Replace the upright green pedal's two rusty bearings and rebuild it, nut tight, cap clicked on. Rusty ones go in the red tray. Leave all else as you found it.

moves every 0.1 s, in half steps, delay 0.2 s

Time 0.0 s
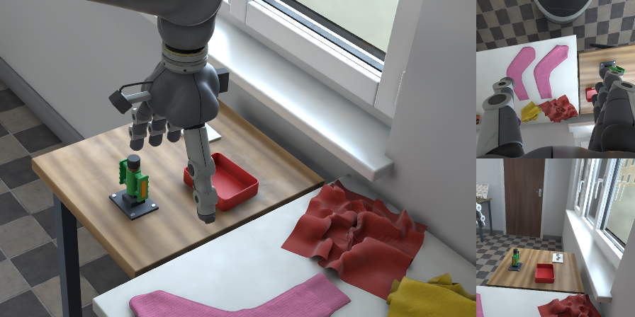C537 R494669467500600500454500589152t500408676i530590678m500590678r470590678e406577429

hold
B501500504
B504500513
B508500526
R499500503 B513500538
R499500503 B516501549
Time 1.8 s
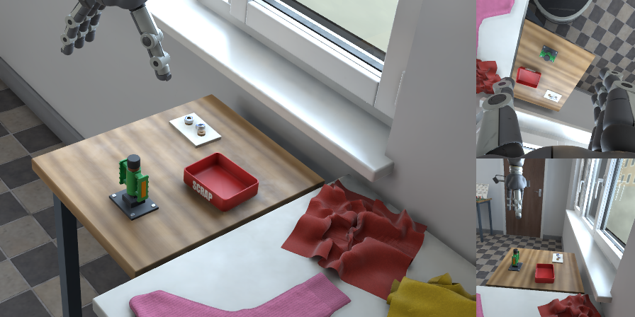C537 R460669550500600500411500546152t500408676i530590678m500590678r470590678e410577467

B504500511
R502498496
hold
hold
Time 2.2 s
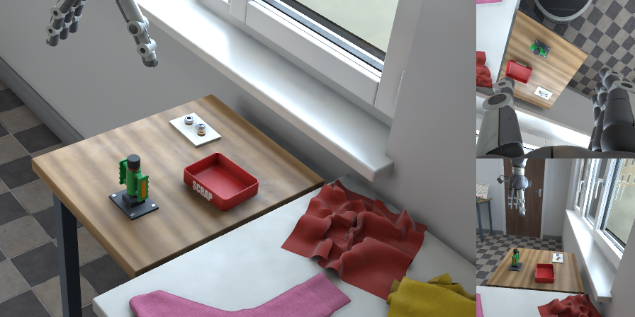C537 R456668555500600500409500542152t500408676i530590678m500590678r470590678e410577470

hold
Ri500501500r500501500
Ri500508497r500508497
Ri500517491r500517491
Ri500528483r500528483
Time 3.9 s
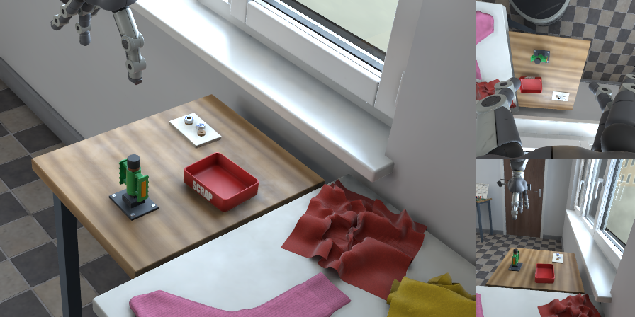C537 R458674552500600500448500585128t500422676i530623658m500573678r470623658e410577471

R511526491500596500500t500507500m500487500
R511524491500598500500t500507500m500488500
R509524491500598500500t500508500m500488500
R509524489500598498500t500508500m500488500
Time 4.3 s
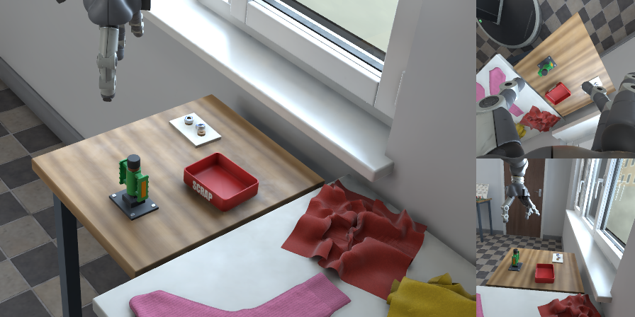C537 R460680550500600500520500598106t500430676i530623658m500559678r470623658e410578472

R509522491500596498500t500509499m500488495
R507522490500596500500t500510499m500488490
R509524491500598500500t500510500m500487483
R509524491502598498500t500510500m500488487
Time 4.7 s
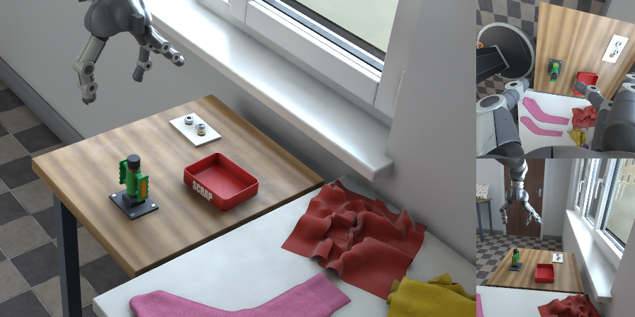C537 R462685548500600499581501558081t500439676i530623658m500543673r470623658e411578473

R507522492502598498500t500510500m500489492
R507522490500598500500t500511494m500497497
R509522493500596500500t500512489m500495499
R509524493500596500500t500512485
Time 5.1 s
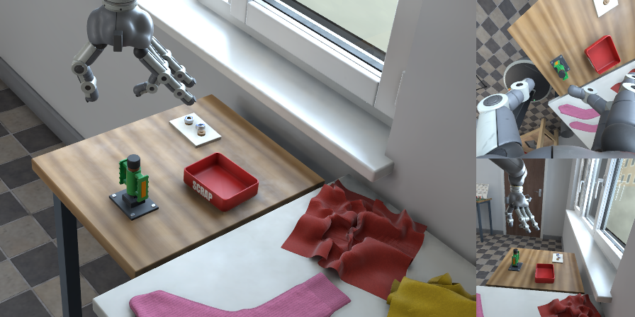C537 R464690546500600500599500486057t500450675i530623658m500530660r470623658e410579475

R507522490500598500500t500513486
R509522493500598500500t500510491
R509524493500596498500t500508496
R507526492500598498500t500499504i500501499m500496499r500501499
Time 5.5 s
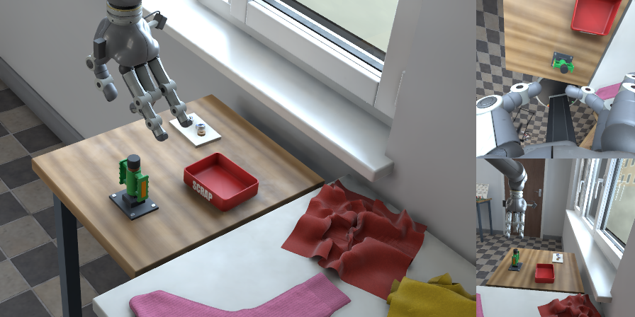C537 R466696544500600500563500422038t500466658i530623658m500527660r470623658e411579478

R507526492500598500500t500503502i500498501m500484493r500498501
R509526491500596500500t500501500i500501498m500501500r500501498
R509526491500596498500t500503498i500504497m500504502r500504497
R507528492500598498500i500505496r500505496
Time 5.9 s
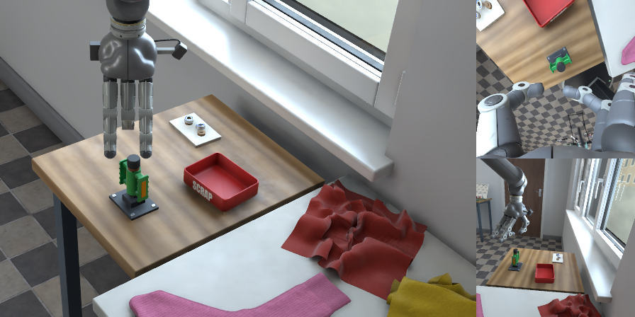C537 R468702542500600500493500400026t500469659i530619662m500518656r470619662e410581481

R507530492500598500500i500505496r500505496
R507532492500592500500
R504530494500582500500m500501500
R504524496500562500500i500501499r500501499e475516540
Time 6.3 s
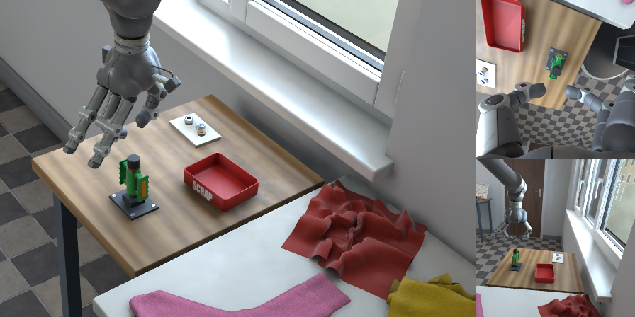C537 R469708541500600500428500431032t500471658i530624658m500526660r470624658e409582487

R502518498500540498500e460518547
R498508500500520498500e470512530
hold
hold
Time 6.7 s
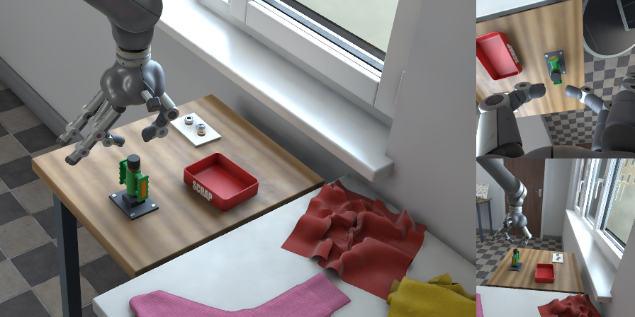C537 R469712540500600500408500460033t500470658i530623658m500527660r470623659e403586495

hold
hold
R502516496e497508516
R502534494e493518534
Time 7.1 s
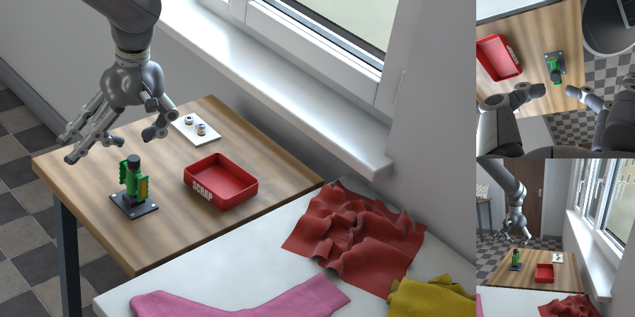C537 R470712540500600500408500460033t500470658i530623658m500527660r470623659e403586495

R502548494e490528547
R502550496e488532551
R500540498e491528541
R500526498e494518526
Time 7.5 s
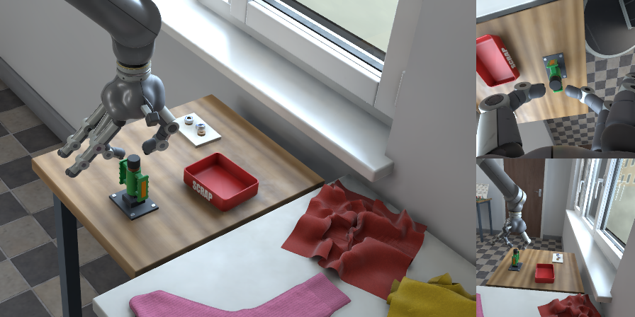C537 R470721539500600500409500460033t500470658i530623658m500527660r470623659e401591504

R500512498e497510512
R500504500
hold
hold
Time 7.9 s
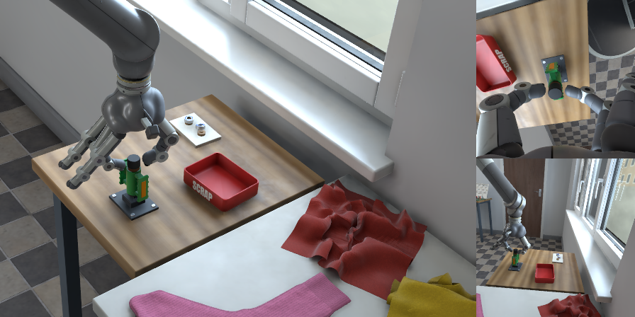C537 R470725539500600500409500460033t500470658i530623658m500527660r470623659e400594508

Rt500505500m500496500
R500498500m500495500
Rt500505500m500495500e494504506
R500498500t500503500m500495500
Rt500503500m500495500
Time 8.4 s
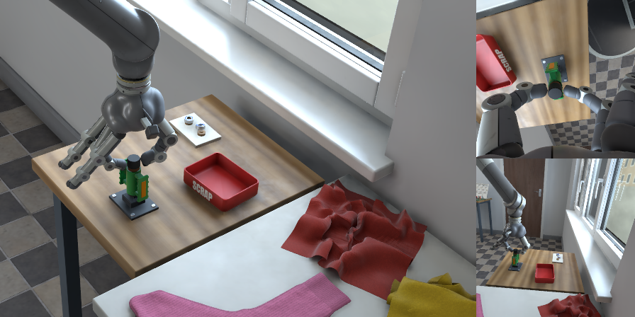C537 R470725539500600500409500460025t500475658i530623658m500523660r470623659e399594508

Rt500498500m500495500
Rt500503498i500501499m500493496r500501499
Rt500512493i500498502m500479487r500498502
Rt500521487i500494505m500468477r500494505
Rt500522486i500491507m500466475r500491507
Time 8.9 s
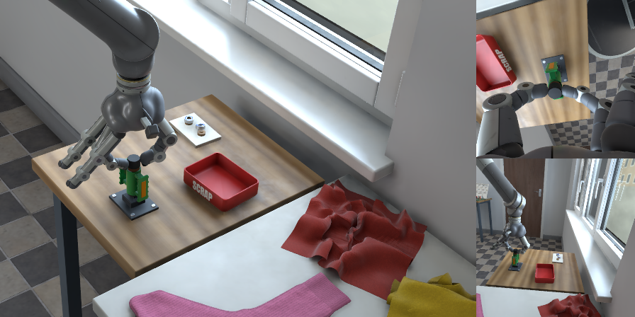C537 R470725539500600500409500460021t500475658i530623659m500519660r470623659e399594508

Rt500523487i500491507m500465475r500491507
R502492500i500494505r500494505e494502502
R500486500500500500500i500497502r500497502e488502503
R500482500m500464473e484500501
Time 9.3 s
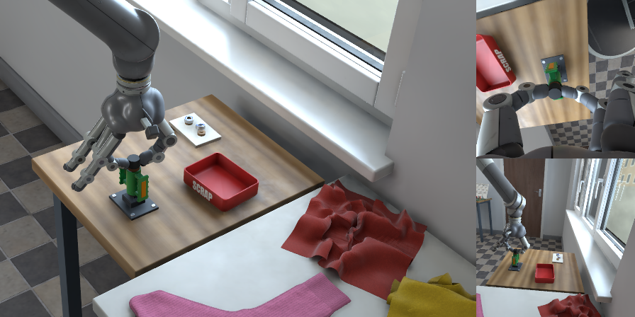C537 R470725539500600500409500459018t500478657i530611669m500519659r470611669e399595509

R500478500i500498501r500498501e484498499
R500484500i500497502r500497502e486502501
R500488500e486502503
Rt500519489i500495503m500467477r500495503
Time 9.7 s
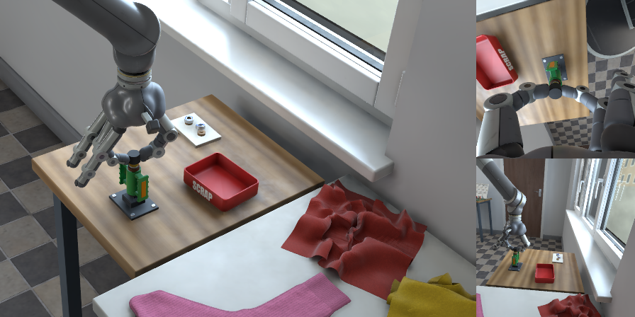C537 R470721539500600500409500459017t500478657i530608670m500519660r470608670e396595509

R500498498t500516491i500495503m500472481r500495503
Rt500513493i500494503m500476485r500494503
Rt500510495m500481489
Ri500498501r500498501
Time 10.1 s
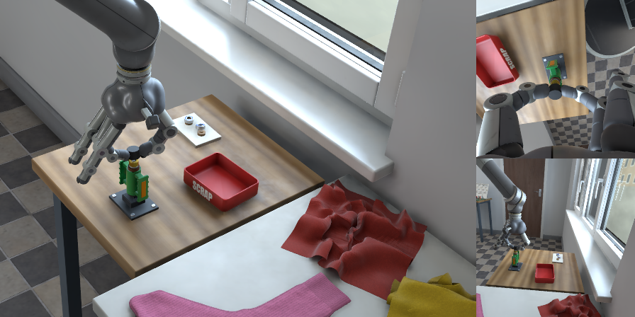C537 R470720539500600500409500459017t500478657i530603673m500518660r470603673e395595509

R506494494500496500500i500499500r500499500
R517490485498492502500
R536500471496486504500
R551520460496480506500t500510495i500498501r500498501
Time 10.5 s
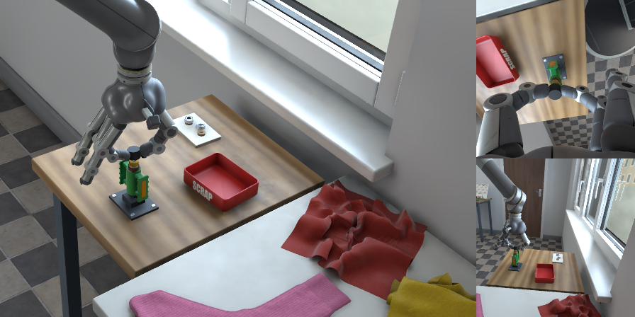C537 R471719538500600500409500458018t500478657i530599675m500518660r470599675e396594508

R551548460495474508500t500511495i500497501m500480488r500497501
R545570463493468508500t500514493m500476485
R532582474493468508500t500516491m500473482
R521586484495472510500t500518490i500498500m500470479r500498500
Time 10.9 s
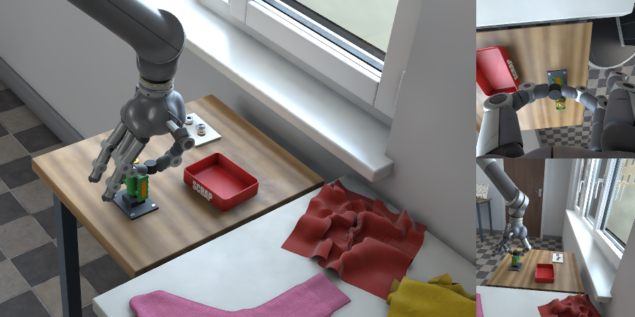C537 R481726530495600495418493443018t500477657i530597676m500518660r470597676e410600514

R513576491498478506500t500520488m500467476
R504560496498484504500t500522487m500464473
R498538500
R500522500500498500500t500521488i500500501m500466475r500500501
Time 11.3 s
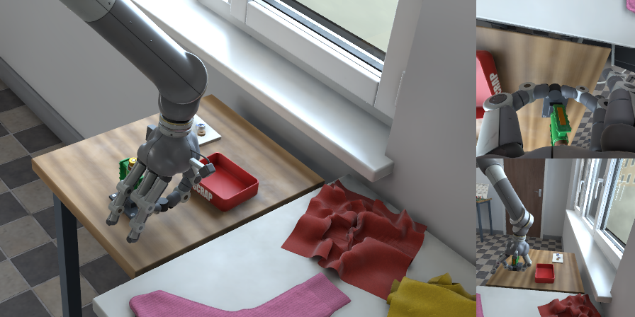C537 R486744526491599490432486428017t500478657i530594676m500518660r470594676e420610521

R500510498t500518490i500496502m500470479r500496502
Rt500515492i500492503m500474483r500492503
Rt500512494m500479487
Ri500498501m500478487r500498501
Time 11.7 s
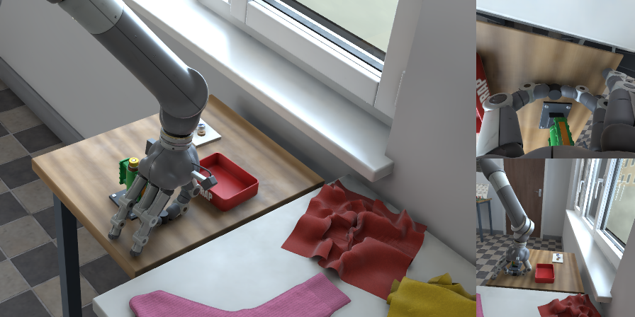C537 R486748526490599489434485427017t500478657i530593677m500518660r470593677e422612522

Rt500510495i500501500m500482490r500501500
Rt500504498i500501500m500493497r500501500
R500500500502498500500t500499500m500501500
Rt500498500m500502500
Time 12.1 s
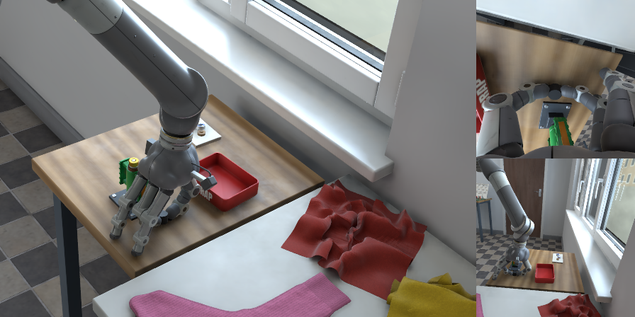C537 R485748526490599489434485427018t500477657i530591678m500518660r470591678e421612522

Rt500497500m500502500
Rt500496500m500503500
R500498500t500495500i500507497m500505499r500507497
R500484500500500498500t500497500i500524487r500524487
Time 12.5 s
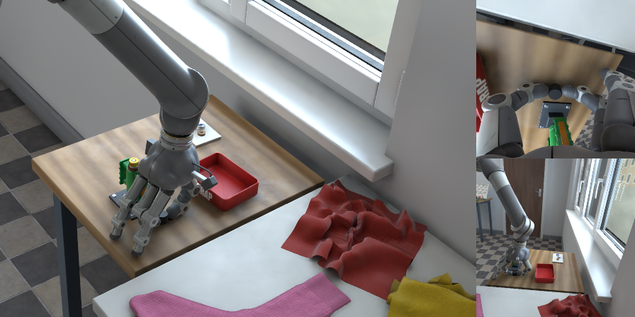C537 R485748526490599489434485426023t500475657i530591678m500521661r470591678e422612521

R500466500500504498500t500499501i500526485r500525486
R496440504502512496500i500521487m500501500r500521487
R491420507502520494500i500514490r500514489
R477408518505530492500t500501500i500508493r500509493
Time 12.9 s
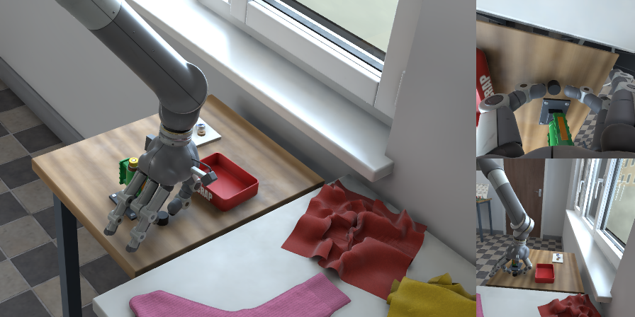C537 R485743526491599490432486428031t500472658i530613666m500526660r470613666e418607519

R462408529507538490500i500505496r500506495
R451422540507538490500e421456460
R444444544505534490500e428470468
R453478538504526494500
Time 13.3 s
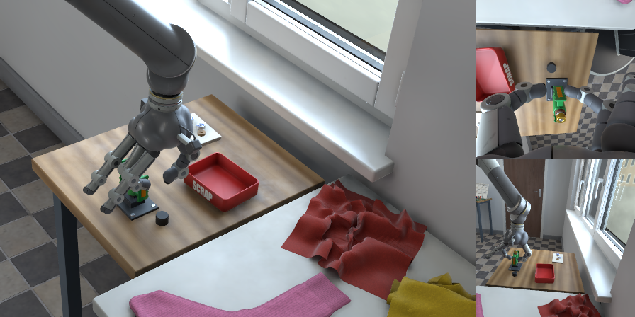C537 R479723531496600496416495446030t500472658i530624658m500526660r470625657e403596510

R466508527502516496500
R485522515500508498500
R496522506500502500500
R500514500
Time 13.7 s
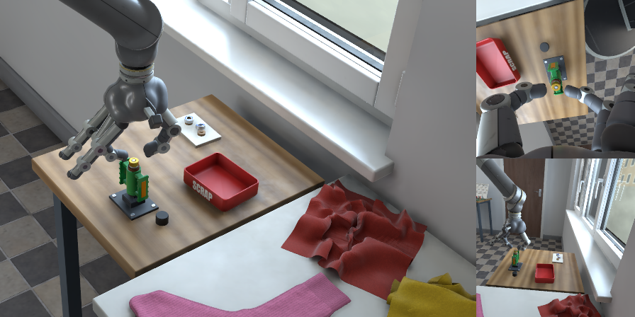C537 R470720539500600499408500461030t500472658i530624657m500526660r470624657e394595510

hold
hold
hold
Rt500505500m500495500
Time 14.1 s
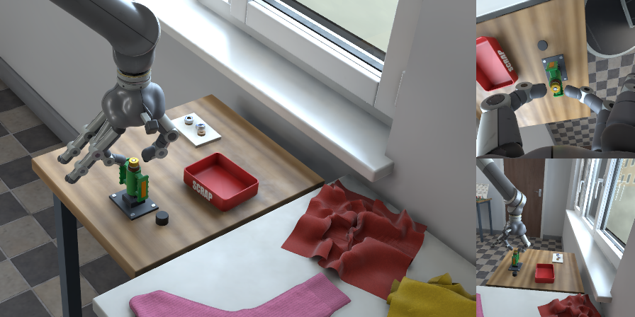C537 R470722539500600500408500461030t500472658i530624657m500526660r470624657e395596511

hold
Rm500495500
Rt500503500m500495500
Rt500503500m500495500
Rt500503500m500495500
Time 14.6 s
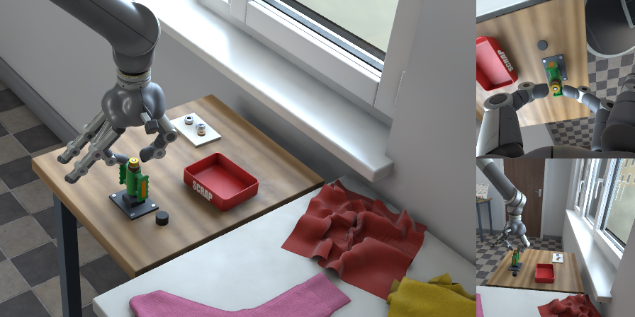C537 R470722539500600500408500461021t500477658i530624657m500521660r470624657e395596510

Rt500504500m500495500
Rt500504500m500495500
Rt500504500m500495500
Rt500504500m500500499
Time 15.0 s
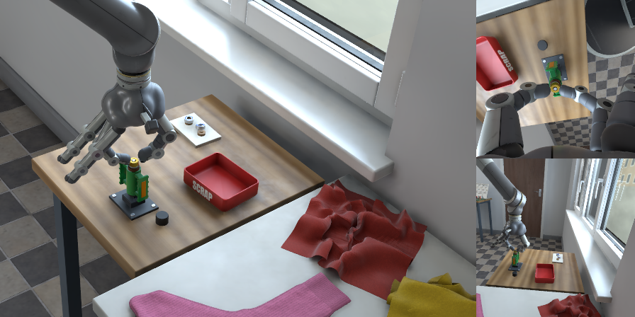C537 R470722539500600500408500461012t500480658i530624657m500515660r470624657e395596510

Rt500500499m500498499
Rt500508494i500498501m500485491r500498501
Rt500516489i500495504m500471481r500495504
Rt500523484i500493506m500464471r500492507
R500500500500474500500i500492506r500493506
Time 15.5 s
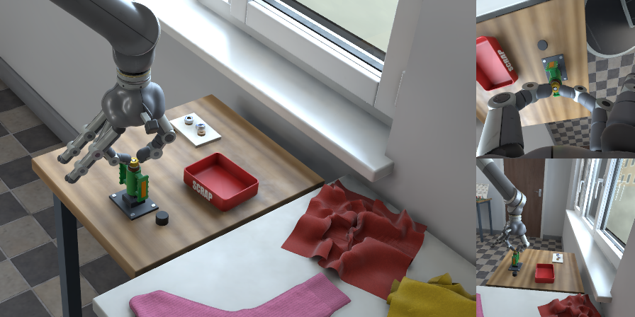C537 R470722539500600500408500461010t500482658i530623659m500515660r470622659e395596510

R502500500502428500500t500524483i500492506m500463470r500494504
R502500498502396502500i500492506r500494504
R500500498500388502500i500492505
R500500498500386500500i500492505m500463470
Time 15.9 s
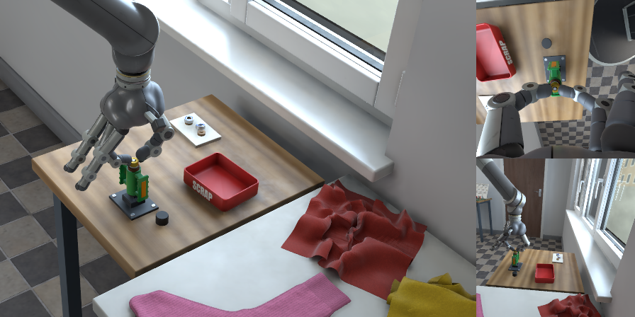C537 R470722539500600501427500431009t500482659i530614666m500515661r470610669e400592505

R500500498500386500500i500492505r500503498
R500500498500388500500i500492505r500503498
R500500498500386500500i500492504
R500500498500386500500
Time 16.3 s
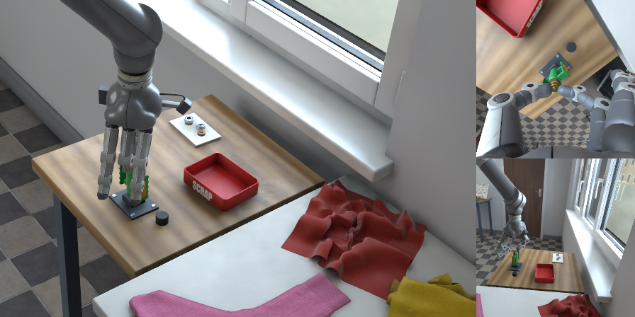C537 R471722539500600500506500400009t500482659i530605672m500514661r470605672e408588499

R500500498500386500500
R498500496500388500500i500496502m500463469
R498500496500390500500
R500500496500392500500
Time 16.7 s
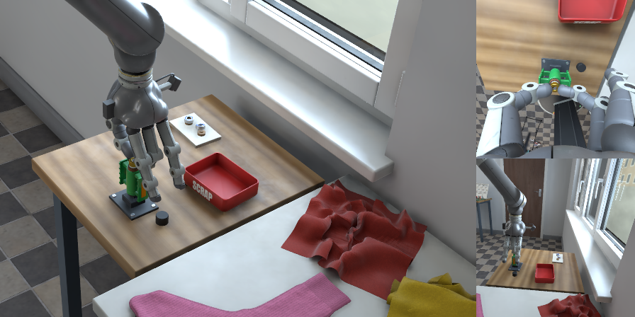C537 R471722540500600500581500441009t500482659i530598675m500514661r470605672e414586493

R500500494500394500500
R500500494500394500500
R500500494500392500500
R502500494500392500500
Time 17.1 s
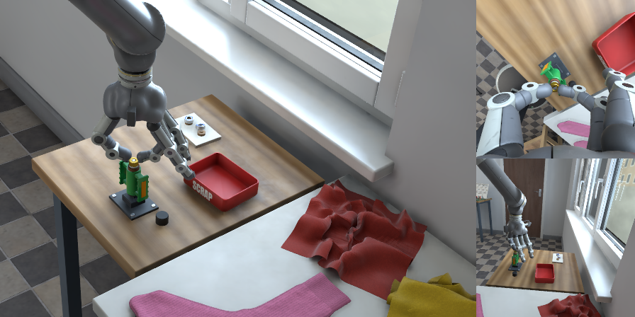C537 R470722540500600501598500520009t500482659i530595677m500514661r470605672e418586489

R502500494500392500500
R502500494500392500500
R502500494500394500500
R504500494500394500500
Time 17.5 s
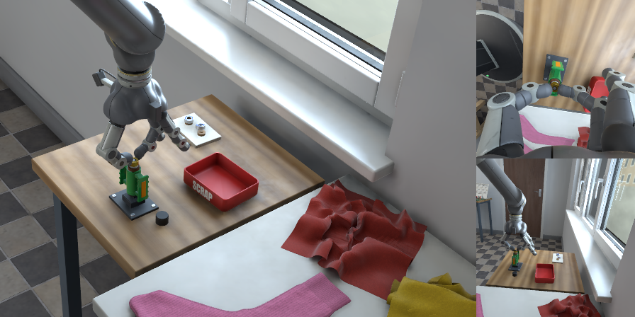C537 R470722540499600500551500586009t500482659i530594677m500514661r470605672e423585486

R504500494500392500500
R504500496500392500500
R504500496500394500500
R504500496502392500500
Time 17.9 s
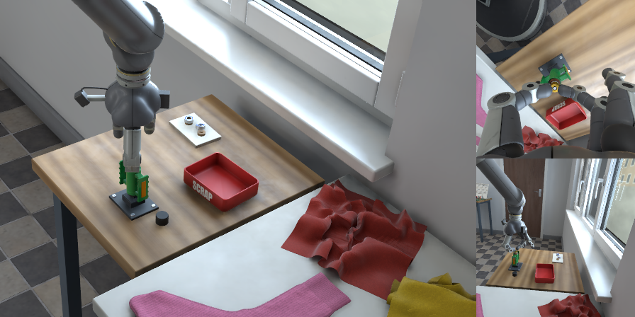C537 R470722540500600500471500596009t500482659i530594677m500514661r470605672e426585482

R504500498502392500500
R504500498500392500500
R504500498500392500500
R504500498500394500500
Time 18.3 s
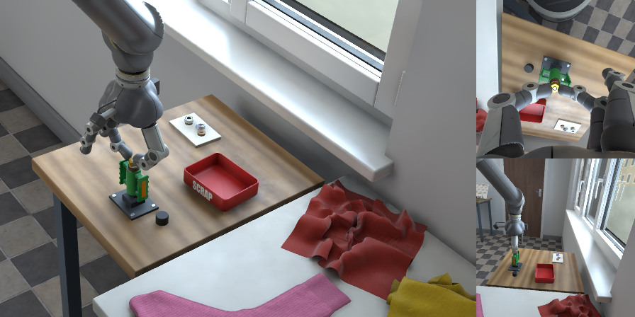C537 R470722539500600500410500543009t500482659i530594677m500514661r470605672e430585479

R504500498500394500500
R504500500500392500500
R502500500500416500500
R502500500500462500500
